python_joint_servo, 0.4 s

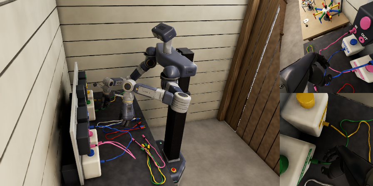R joints 20 44 -56 86 30 -101 147, 533 -76 69, 34 57 -75, -13 -76 -63, 20, tips 15 30 124, 24 64 125, 6 65 125, -10 40 66, -21 39 60. L joints 75 98 -79 105 83 -98 134, 444 364 256, 29 -36 -89, 12 -90 41, 24, tips 15 -27 124, 24 -66 125, 6 -66 125, -10 -40 66, -21 -39 59. Torso joints 604. Base. Camera 583 1299 1014, -23 -83 -51, -97 25 2
right.servo_j([0.356, 0.760, -0.978, 1.505, 0.519, -1.770, 2.573])
right.gripper.move(0.020)
right.move_thumb(0.015, 0.030, 0.124)
right.move_index(0.024, 0.064, 0.125)
right.move_middle(0.006, 0.065, 0.125)
right.move_ring(-0.010, 0.040, 0.066)
right.move_little(-0.021, 0.039, 0.060)
left.servo_j([1.315, 1.718, -1.376, 1.833, 1.456, -1.706, 2.331])
left.gripper.move(0.024)
left.move_thumb(0.015, -0.027, 0.124)
left.move_index(0.024, -0.066, 0.125)
left.move_middle(0.006, -0.066, 0.125)
left.move_ring(-0.010, -0.040, 0.066)
left.move_little(-0.021, -0.039, 0.059)
torso.move(0.604)
base.move(0.000, 0.000, 0.000)

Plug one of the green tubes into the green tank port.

right.servo_j([0.405, 0.742, -1.003, 1.594, 0.526, -1.820, 2.589])
right.gripper.move(0.019)
right.move_middle(0.006, 0.064, 0.125)
right.move_ring(-0.010, 0.040, 0.065)
right.move_little(-0.021, 0.039, 0.059)
left.move_thumb(0.015, -0.028, 0.124)
